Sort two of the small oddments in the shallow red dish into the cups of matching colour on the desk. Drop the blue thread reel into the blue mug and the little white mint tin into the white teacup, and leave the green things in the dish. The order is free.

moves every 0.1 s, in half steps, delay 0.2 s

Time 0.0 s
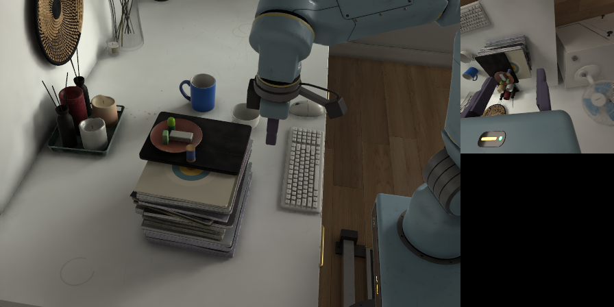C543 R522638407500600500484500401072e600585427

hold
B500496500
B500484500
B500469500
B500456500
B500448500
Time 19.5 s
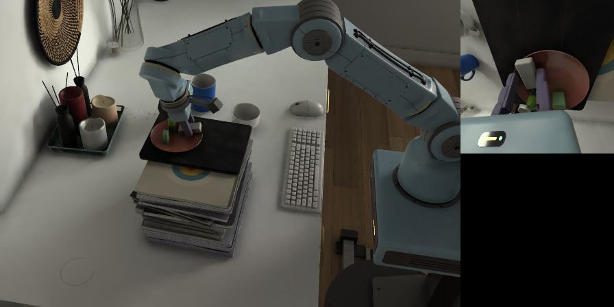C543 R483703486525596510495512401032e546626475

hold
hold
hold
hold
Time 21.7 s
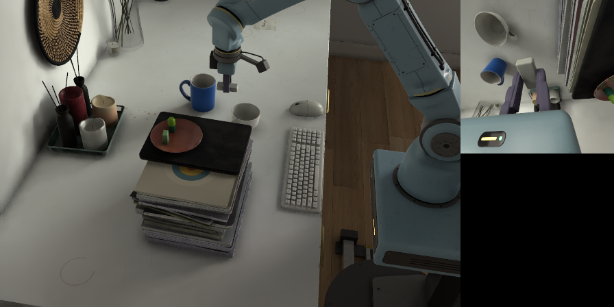C543 R506700527500600500487500401023e569606499

R541566572
R531580555
R522588536
R512576518
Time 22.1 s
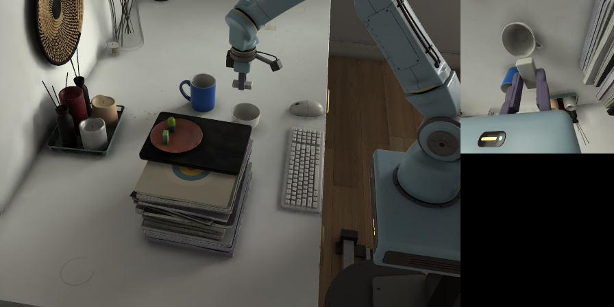C543 R517714546500600499485499401023e569613513

R504550506502502501500
R500526500
hold
hold
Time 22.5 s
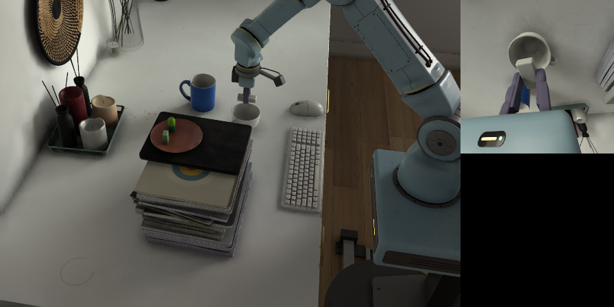C543 R519728550500600500484500401023e565619517

hold
R500500500
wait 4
R503516499
R505532498500498500500
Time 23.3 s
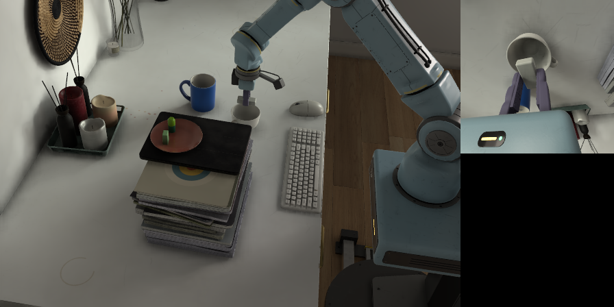C543 R519729550500600500484500401023e565619517

R505548498
R504554500
R502546501
R500532500
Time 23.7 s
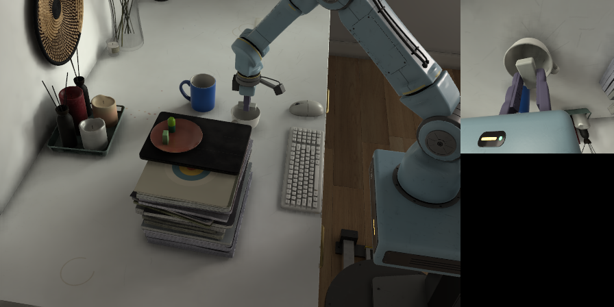C543 R520735549500600500485500401023e563622519

R500524500
R500522500
R500512500
R500504500500500500510
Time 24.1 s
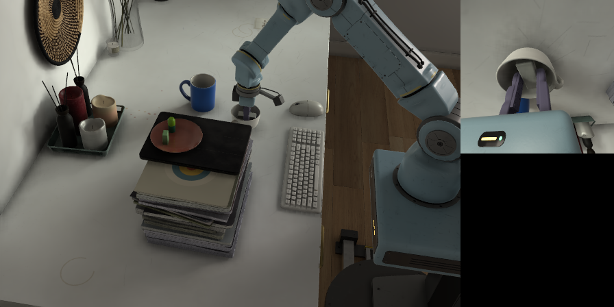C543 R520743550500600500485500401023e560627521

R501500498500500500508
hold
hold
hold
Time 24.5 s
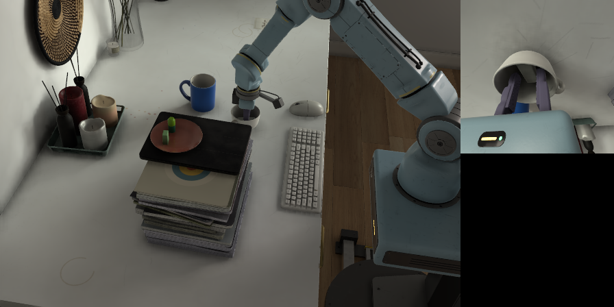C543 R520745549500600500485500401031e559628521

hold
R500482500
R499462502
R499440502
R500426500
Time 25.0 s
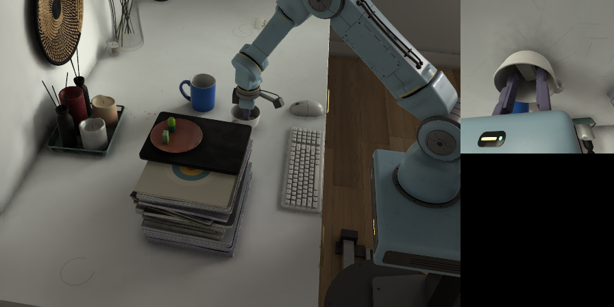C543 R520742549500600500485500401031e561626520

R501418498
R500422500
R499440502
R500460500498500499540
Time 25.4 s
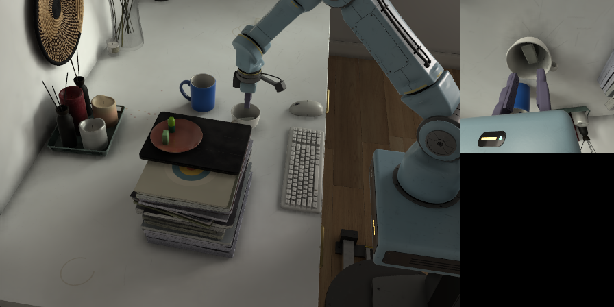C543 R520726549500600500485500401031e567616516

R500480500498500499540
R500494500500500500538
hold
hold
